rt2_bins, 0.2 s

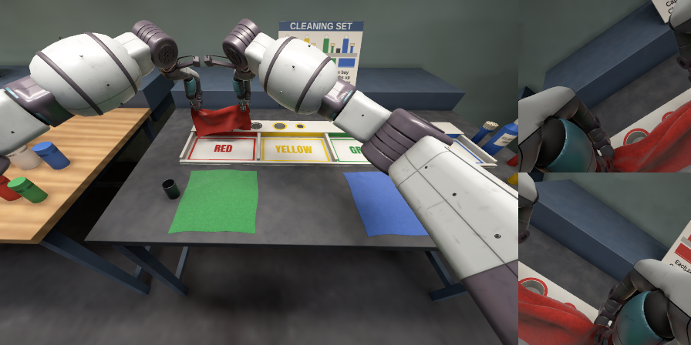R 928 60 167, 0 0 -100, 100 -2 0, 0, tips 23 52 151, 31 70 154, 6 70 154. L 930 244 166, 0 -1 -100, -100 2 0, 0, tips 22 -54 150, 30 -67 153, 6 -68 153. Base. Head 0 46. Camera 241 0 501, 70 0 -72, 0 -100 0

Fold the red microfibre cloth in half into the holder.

0 131 128 127 128 128 128 255 128 128 128 128 128 128 128 128 128 130 127 127 128 128 128 255 128 128 128 128 128 128 128 128 128 128 128 128 128 128
